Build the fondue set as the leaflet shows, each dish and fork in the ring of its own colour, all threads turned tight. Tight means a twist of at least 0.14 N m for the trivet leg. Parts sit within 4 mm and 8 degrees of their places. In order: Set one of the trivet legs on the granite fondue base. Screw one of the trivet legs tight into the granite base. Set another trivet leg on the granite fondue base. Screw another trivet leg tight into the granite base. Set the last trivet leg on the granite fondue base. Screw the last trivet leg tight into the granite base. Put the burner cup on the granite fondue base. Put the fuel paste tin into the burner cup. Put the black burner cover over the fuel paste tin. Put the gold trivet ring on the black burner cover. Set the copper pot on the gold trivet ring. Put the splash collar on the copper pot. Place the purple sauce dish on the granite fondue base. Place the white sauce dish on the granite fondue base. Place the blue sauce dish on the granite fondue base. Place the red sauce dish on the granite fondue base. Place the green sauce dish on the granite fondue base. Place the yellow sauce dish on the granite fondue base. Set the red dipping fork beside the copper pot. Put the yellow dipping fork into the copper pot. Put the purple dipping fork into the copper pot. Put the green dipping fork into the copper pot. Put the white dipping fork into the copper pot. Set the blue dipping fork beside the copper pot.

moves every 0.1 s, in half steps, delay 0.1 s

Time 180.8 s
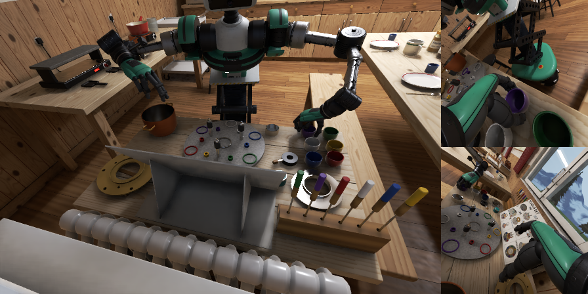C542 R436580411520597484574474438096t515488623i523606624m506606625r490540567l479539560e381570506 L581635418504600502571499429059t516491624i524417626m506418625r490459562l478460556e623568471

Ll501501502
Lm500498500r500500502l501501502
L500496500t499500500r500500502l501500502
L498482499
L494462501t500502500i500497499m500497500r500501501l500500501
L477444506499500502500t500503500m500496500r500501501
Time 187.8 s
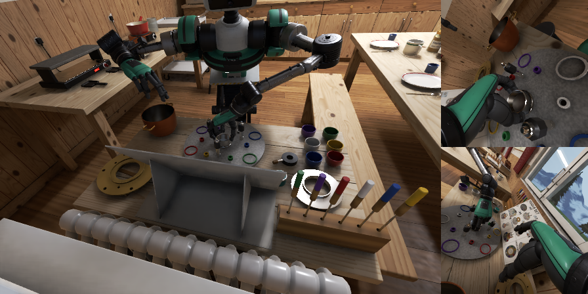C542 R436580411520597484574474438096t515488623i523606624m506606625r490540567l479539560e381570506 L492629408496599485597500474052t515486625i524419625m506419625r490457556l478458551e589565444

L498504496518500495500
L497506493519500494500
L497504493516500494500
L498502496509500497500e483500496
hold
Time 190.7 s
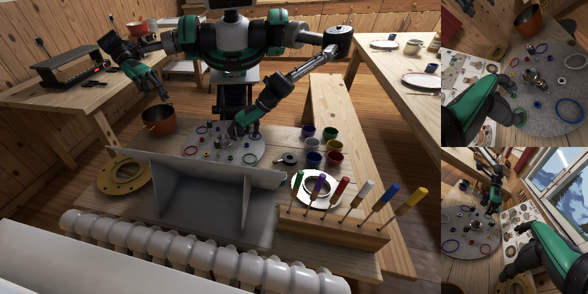C542 R436580411520597484574474438096t515488623i523606624m506606625r490540567l479539560e381570506 L518617391500600499599500512060t515490625i524416625m506415625r490460566l479461560e601560450

L576492397500450500500e497496498
L566498393500452500500e480500486
L555504399500460500500
L546510412498470499500
L529518440498480499500
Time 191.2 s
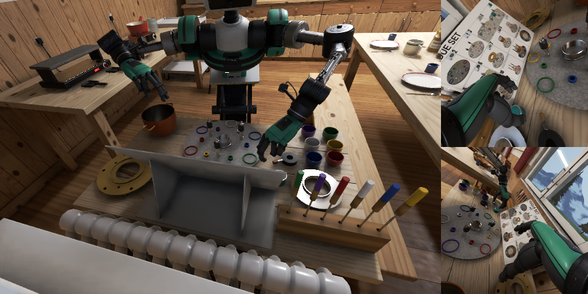C542 R436580411520597483574474438096t515488623i523606624m506606625r490540567l479539560e381570506 L534616367499600500587500549062t515491625i524415625m506415625r490460566l479461560e598559448

L515522467498488499500
L505518486
hold
hold
hold
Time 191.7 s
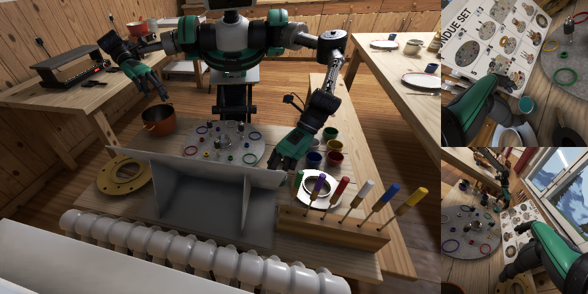C542 R436580411520597483574474438096t515488623i523606624m506606625r490540567l479539560e381570506 L539620358500600500582500557062t515491625i524415625m506415625r490460566l479461560e594562445

hold
L498512503
L498526503
L499540504
L498542503t500498500i500502500m500502500
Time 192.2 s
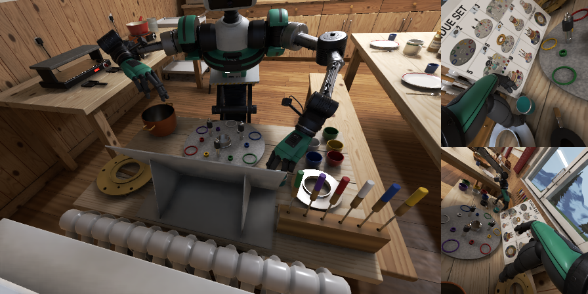C542 R436580411520597484574474438096t515488623i523606624m506606625r490540567l479539560e381570506 L538625358500600500582500557062t515491625i524415625m506415625r490460566l479461560e594565445

L498540503t500494500i500504500m500503500r500500499l500500499e494512498
L499530502t500499500i500502500m500502500r499500500
L502516501t500495500i500505500m500506500r500500501
L502508501501500498500t500495500i500505500r500500501
Lt500492500i500505500m500505500
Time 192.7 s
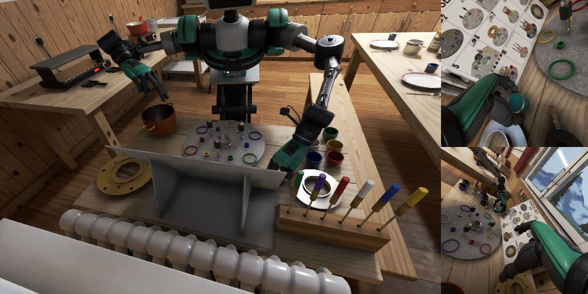C542 R436580411520597484574474438096t515488623i523606624m506606625r490540567l479539560e381569506 L538632359500600500582500557052t515487625i524420625m506420625r490460566l479461559e593567445

Lt500496500i500505500m500505500
Lt500496500i500504500m500504500
Lt500489498i499505500m500505499r500500499
Lt502475494i499510498m500511497r500500497l500500498
L500496500t502469491i499514497m500514495l501500497
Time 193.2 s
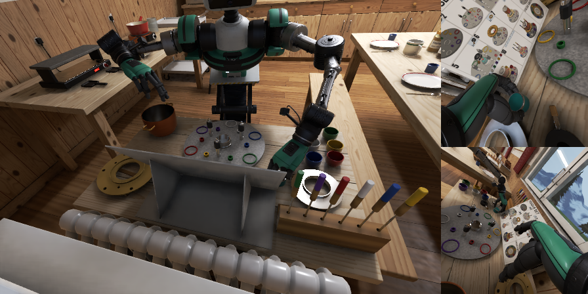C542 R436580411520597484574474438096t515488623i523606624m506606625r490540567l479539560e381569506 L538632359500600500582499557040t515480624i524426626m506425626r490460565l479461559e592567445

L500482500t502477494i499511498m500512496r500500497
L497468505t501480495m499512497r500500497l501499498
L479462524500498500500t501485497i499508499m499510498r500500497l501499498
L456464547500496500500t500488498i499507499m500508498r500500497l500500498
L434464568499494502500t500491498i499505499m500506498r500500497l500500498e527456514
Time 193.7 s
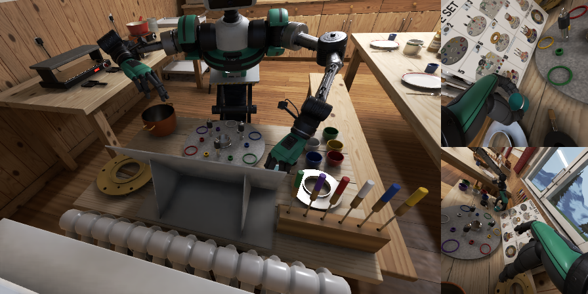C542 R436580411520597484574474438096t515488623i523606624m506606625r490540567l479539560e381569506 L534625363501600500581499558039t515480624i524426626m506425626r490460561l479460555e596562447

L423464581499494502500t500493499i499504499m500505499l500500498e521446515
L418464587500492500500t500494499i500503499m500504499r500499498l500499498
L418464587502490501500t500492499l500499499
L418466587502490501500t501490499i500504500m500505499r500498499
L418470587502490501500t501488498i499505499m500506498e476446500
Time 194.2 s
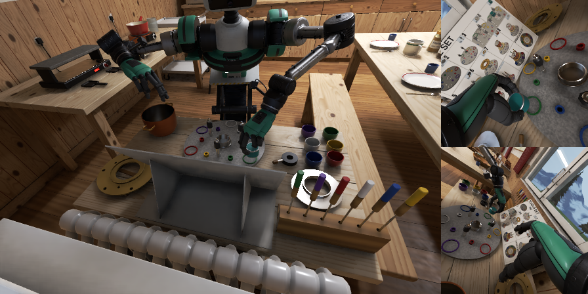C542 R436580411520597484574474438096t515488623i523606624m506606625r490540567l479539560e381570506 L513616385500600499576500564040t515481625i524426625m506425625r490459558l478459552e598549449

L417474589502490501500r499499499l500499499e466450496
L418482587502490501500t500490498r499499499e463460494
L427500578i499504500m500506499r500499498e459476489
L440514563502496501500
L463528540503496499500t501487498i499505500m500507499r500499499
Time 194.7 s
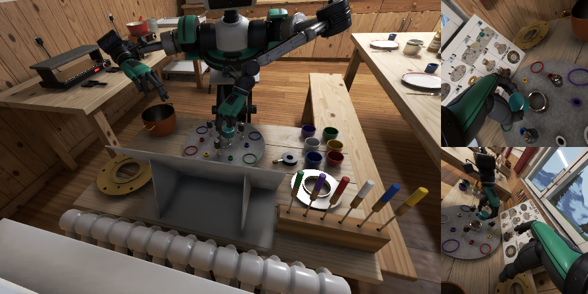C542 R436580411520597484574474438096t515488623i523606624m506606625r490540567l479539560e381570506 L494614405500600500572500569040t515481624i524426626m506425625r490457556l478458551e589540448

L484530520i499506499
L495518507t501489498i500505499m500506498
L499506502499500502500t500491499i500504499
Lt500492499m500505499
Lt500493499i499503499r500500501
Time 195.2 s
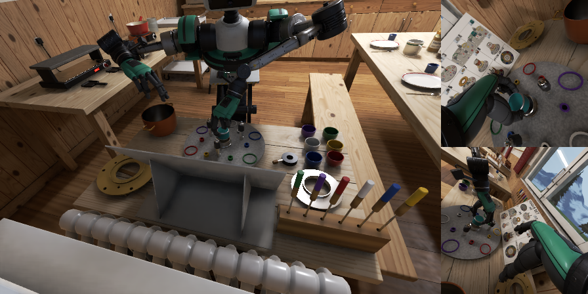C542 R436580411520597483574474438096t515488623i523606624m506606625r490540567l479539560e381570506 L492619408500600500571500570040t515481625i524427625m506425625r490457556l478458551e586541446

Lt500492499m500504499r500501501l501501501
Lr500501501
Lt500490499i500504500m500505499
Lt500489498m500506498r500499500
L500500500498500499500i499505499r500499499l500499499
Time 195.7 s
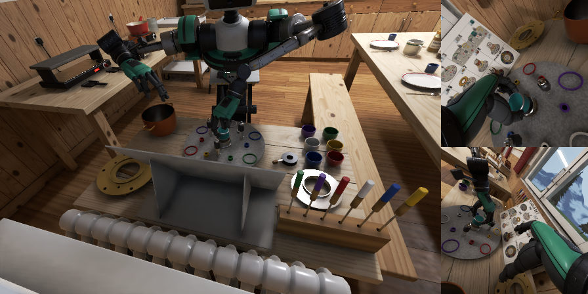C542 R436580411520597484574474438096t515488623i523606624m506606625r490540567l479539560e381570506 L492619408500600500571500570040t515481625i524426625m506425626r490458557l479459552e586541446

L499500502496500495500t500490498i499504499
L498502503493500493500t500492499m500505499
L495506504487500487500t501490499
L495508504482500483500t501488498i499505499m500506498
L494506505484500484500e469484496
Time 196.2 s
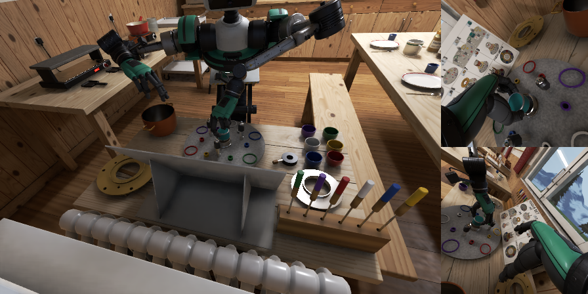C542 R436580411520597484574474438096t515488623i523606624m506606625r490540567l479539560e381570506 L491620408509599492571500570040t515481625i524427625m506425625r490457556l478458551e582540445

L497504505490500490500t500489498e475490497
L499506502m500506499
L501510503498500499500
L498506503
L494504508
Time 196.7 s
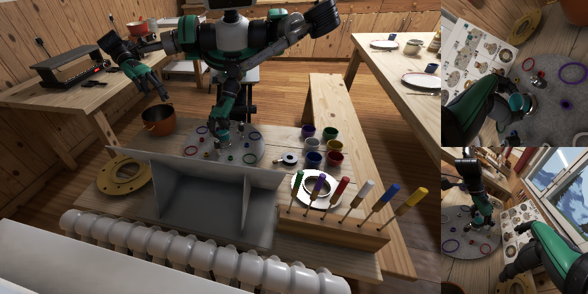C542 R436580411520597484574474438096t515488623i523606624m506606625r490540567l479539560e381569506 L491622408513598487571500571040t515481625i523427625m506425625r490457556l478458551e579539445

L498502503505500506500
L502504497514500512500
L508510491514500515500t501490499i500504500
L507516493513500513500
L506520495m500505499
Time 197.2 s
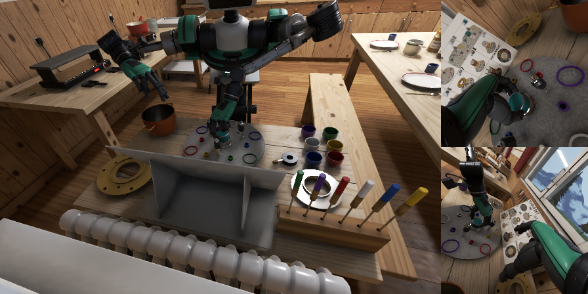C542 R436580411520597484574474438096t515488623i523606624m506606625r490540567l479539560e381569506 L491624408504600495571500570040t515481625i524427626m506425625r490457556l478458551e583543445

L503522499t500492499
Lt500494499i499503499m500504499r500500501l500501501
L500506500t499495499i499502499m500503499r500501502l500501502
Lt500496499i500501500r500501503l501501503
Lt500493499r500501503
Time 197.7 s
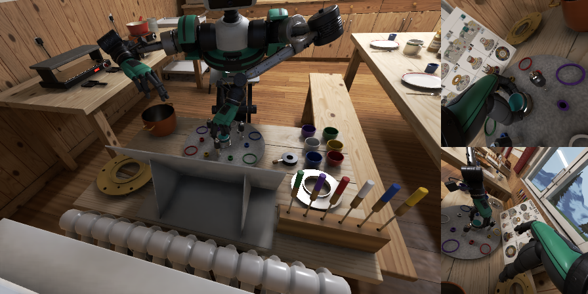C542 R436580411520597483574474438096t515488623i523606624m506606625r490540567l479539560e381569506 L491627408503600496571501570041t515482625i524427625m506426625r490458558l478459553e583545444

Lt501488498i500503500m500505499r500500501
Lt501484497i499506499m500507498r500500499l500500499
Lr499499497l500499498
Lt501487498i499505499
Lt500491499i500504500m500505499r500500499l500500499
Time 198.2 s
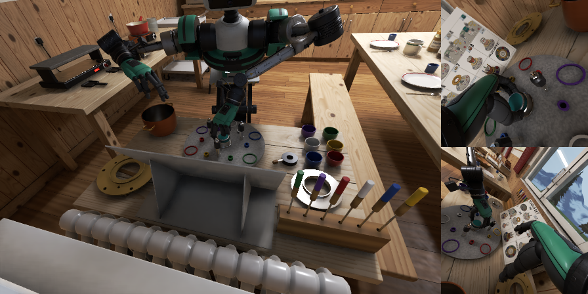C542 R436580411520597483574474438096t515488623i523606624m506606625r490540567l479539560e381569506 L491627408503600496571501570040t515481624i524427625m506426625r490458557l479459552e583545444

Lt500497500i500501500m500502500r501500501l500501501
Lt500501500i500499500m500499500
Li500498500m500498500r500500501
Lt500501500i500497500m500498500
Lt500502500i500497500m500497500
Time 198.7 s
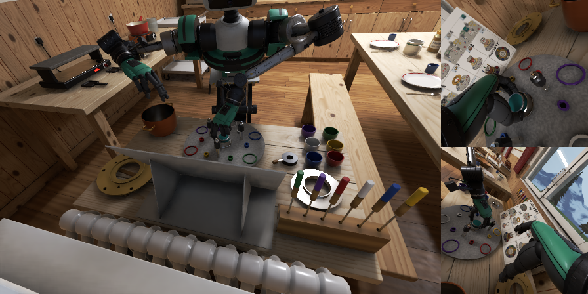C542 R436580411520597483574474438096t515488623i523606624m506606625r490540567l479539560e381569506 L491627408503600496571501571043t515483625i524426625m506424625r490458559l478460553e583545444

Lt500505500i500492500m500494500r500501501l500500501
Lt500506499i500492500m500490500r500500502l500500503
Lt500505500m500489501r500500502
Lm500496500r500500502l500500503
L499496502m500501500r500500502
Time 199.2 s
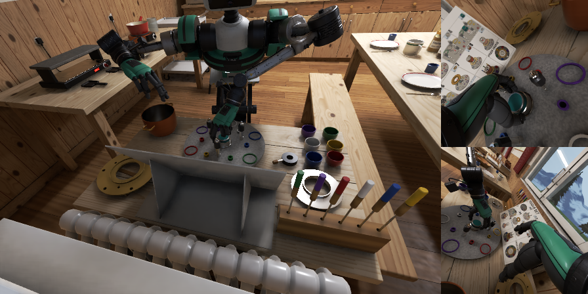C542 R436580411520597484574474438096t515488623i523606624m506606625r490540567l479539560e381569506 L491628408503600496571500571060t515490624i524417625m506414625r490458561l478460556e583545444

L499480502m500503500l500500502e501480506
L499460502t500503500i500497500m500499500r500500502
L502436501500496500500t500508500i500492500m500493500
L509420504500492500500t500507500r499500502l501501501
L541414518500486500500e546454536
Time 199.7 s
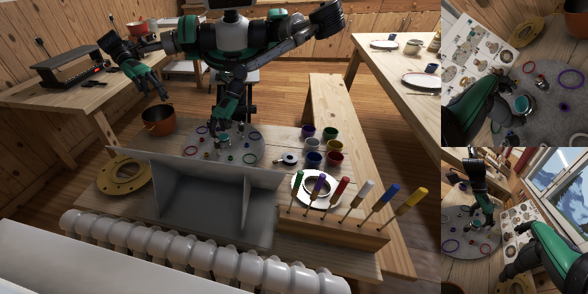C542 R436580411520597484574474438096t515488623i523606624m506606625r490540567l479539560e381569506 L492616408503600496569501572071t515496625i524410625m506410625r490458564l478460559e585539447

L576418535503482499500r500501501e575456554
L600428549503478499500r500501501e595470567
L610436551502474501500e602486577
L614440546500472500500r500501501e604508581
L613442536503470499500e600532581
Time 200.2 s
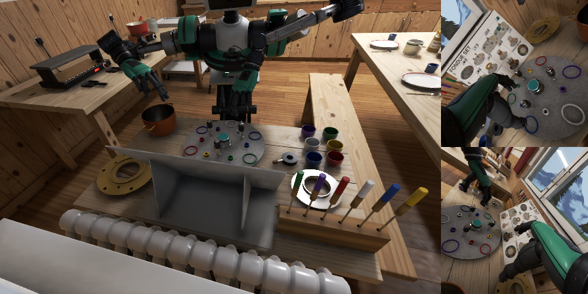C542 R436580411520596483574474438096t515488623i523606624m506606625r490540567l479539560e381569506 L516597419502600497553502585074t515498625i524409625m506409625r490460565l479461559e609533464

L614440510503468499500e583546574
L610434481503468499500e563548560
L596432445501466498500e534524535
L581438417501466498500e504500508
L564448393501466498500e482482483
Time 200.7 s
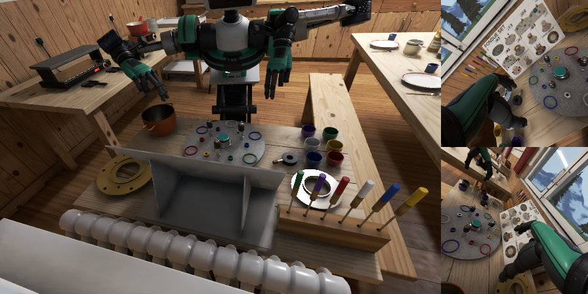C542 R436580411520597483574474438096t515488623i523606624m506606625r490540567l479539560e381569506 L542581412501600499526501596074t515498625i524409625m506409625r490460566l479461559e623541477

L551464383503466499500e469476467
L544500382500466500500e463482458
L539542393498468499500
L532588422498468499500
L520618450497470501500
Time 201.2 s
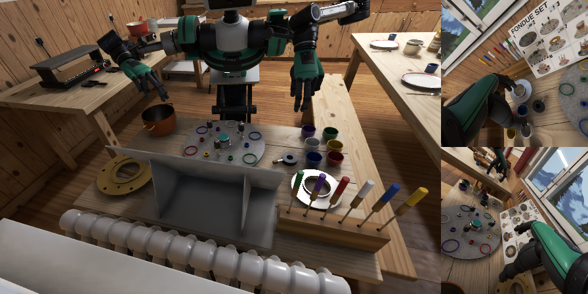C542 R436580411520597483574474438096t515488623i523606624m506606625r490540567l479539560e381570506 L553585386501600501498499600074t515498625i524409625m506409625r490460566l479461559e615539467

L509634477497472501500e488526472
L503634492499476502500e484530470
L500626500499480502500e486530471
L500614500499484502500e483534471
L500582500497488501500e486526478
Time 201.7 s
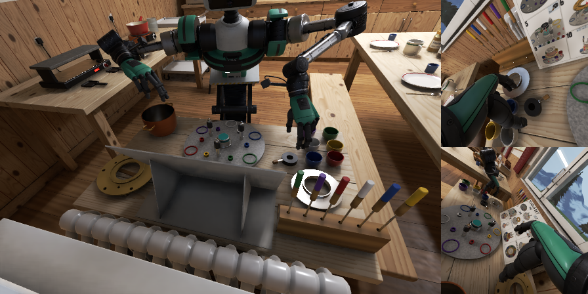C542 R436580411520597483574474438096t515488623i523606624m506606625r490540567l479539560e381570506 L554615382500600501479499598074t515498625i524409625m506409625r490460566l479461559e612545461

L501556503e490518486
L501524503500496500500e495506494
L501508503500498500500
hold
hold
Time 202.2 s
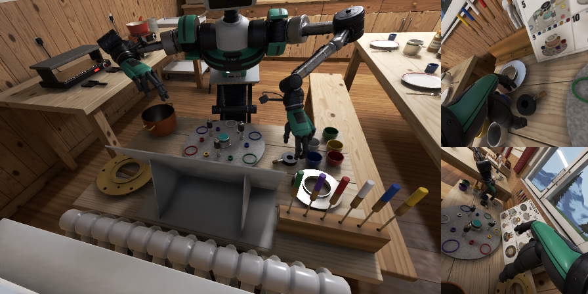C542 R436580411520597483574474438096t515488623i523606624m506606625r490540567l479539560e381570506 L554625382500600500474500597074t515498625i524409625m506409625r490460566l479461559e610549458

hold
L500498500
hold
hold
L500512500
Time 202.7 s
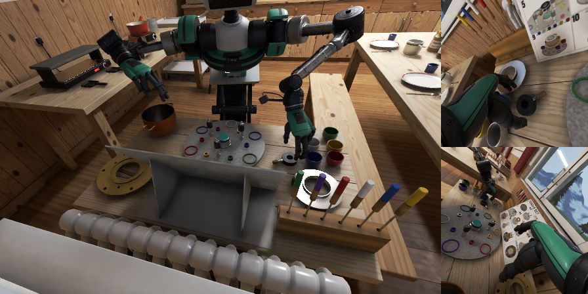C542 R436580411520597483574474438096t515488623i523606624m506606625r490540567l479539560e381570506 L554625382500600500474500597074t515498625i524409625m506409625r490460566l479461559e610549458

L500526500
L499540502
L499542502t500498500i500502500m500502500e500536493
L502538501t500497500i500503500e504530498
L503530499t501488500i499508500m500506499r500499498l500500499
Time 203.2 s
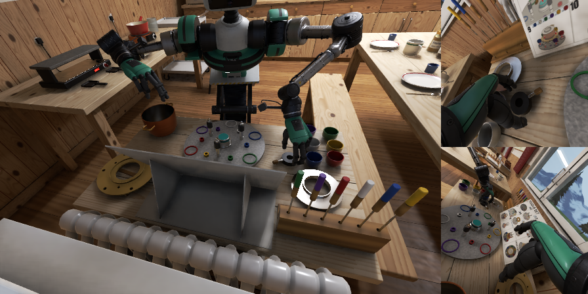C542 R436580411520597484574474438096t515488623i523606624m506606625r490540567l479539560e381570506 L554634382500600500474500597071t515496625i524411625m506410625r490460566l479461559e610555456

L500514500t500497500i500505500m500504500r500500501l500500501
Lt500495499i500506500m500505500r500500501
Lt500497500i500505501m500505501
Lt500496500i500505500m500505500
Lt500496500i500503500m500505500
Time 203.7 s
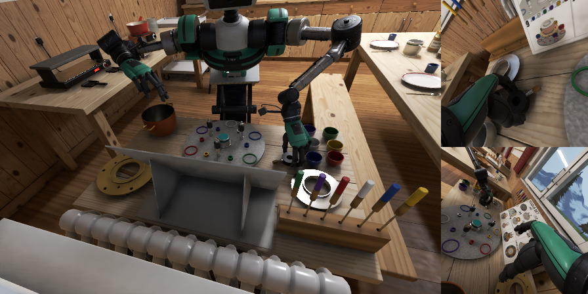C542 R436580411520597484574474438096t515488623i523606624m506606625r490540567l479539560e381569506 L554636382500600500474500597055t515489624i524419626m506418625r490460566l478461560e610556456

Lt500486499i500507499m500505499r500500498l501500498
Lt502471494i499513498m500511497r500500497
L500496500t503464491i498518497m500515496r500500497l501500497
L500484500t503470493i498516498m500513497r500500497
L493468500500504500500t502474495r500500497l501500497
L466456503500518500500t501480496i499513498m500510498r500500497
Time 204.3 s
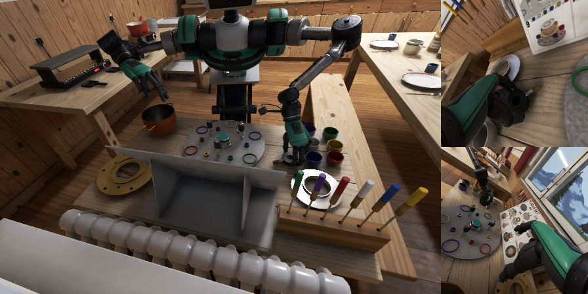C542 R436580411520597484574474438096t515488623i523606624m506606625r490540567l479539560e381569506 L554634382500600500474500597050t515485624i524420625m506420625r490460562l479461557e610555457

L437454507500534500500t501486498i499510499m500507499r500500497l500500498
L417454508500550500500t501489498i499508499m500505499r500499497l500500498e484476491
L408458510500560500500t501492500i499506500m500503500l500500498
L413458510500566500500t501493500i500505500r500499498l500499498
L420462513500568500500t501491500i500506500r500499499
